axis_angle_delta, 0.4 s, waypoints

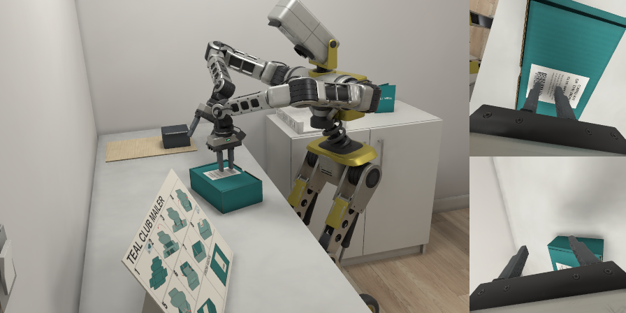R 482 -187 963, 58 -3 -81, -81 5 -58, 81. L 478 -23 899, 0 0 -100, 100 -6 0, 28. Base. Camera 1290 1263 1534, -51 -78 -37, -82 57 -5

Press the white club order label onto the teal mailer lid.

right position: 0.5 -1.7 2.5; rotation: -0.82 0.50 -0.27 0.3; gripper: 8.0
left position: -0.1 0.0 -1.3; rotation: 0.02 0.98 0.20 0.3
base: 0.0 0.0 0.0
